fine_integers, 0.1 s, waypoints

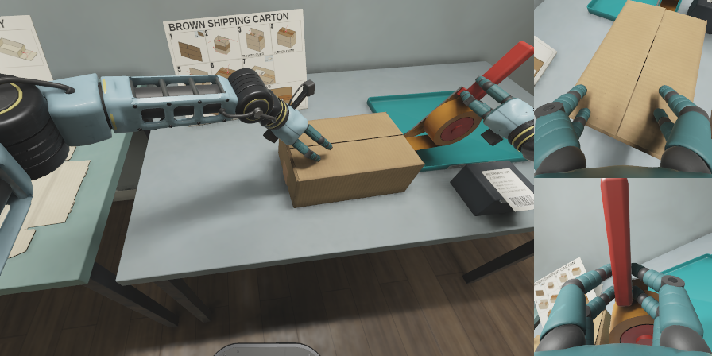R 623 -472 231, 99 15 0, 14 -88 -46, 15, tips 18 -16 131, 19 14 130, -19 17 131, -19 -14 130. L 570 -98 142, 35 -57 -74, -85 -52 0, 94, tips 19 55 131, 19 -55 131, -19 -56 131, -19 54 131. Base. Head 0 52. Camera 127 -2 549, 62 0 -79, 0 -100 0
62292,-47213,23088,-19310,3125,-18648,1467,1778,-1640,13086,1857,1447,13050,-1857,1654,13068,-1857,-1439,13039,56979,-9800,14188,23074,-12959,8915,9412,1852,5485,13090,1857,-5547,13081,-1857,-5579,13055,-1857,5373,13110,0,0,0,-20,9022

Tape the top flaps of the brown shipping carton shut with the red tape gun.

62255,-45951,23119,-19339,3062,-18666,24,1883,1263,11534,1857,-2851,9511,-1857,-2711,9728,-1857,2711,9828,56936,-9832,13522,23112,-12845,8812,9319,1852,5557,13085,1857,-5565,13080,-1857,-5379,13255,-1857,5579,13104,-20,63,1,-51,9018
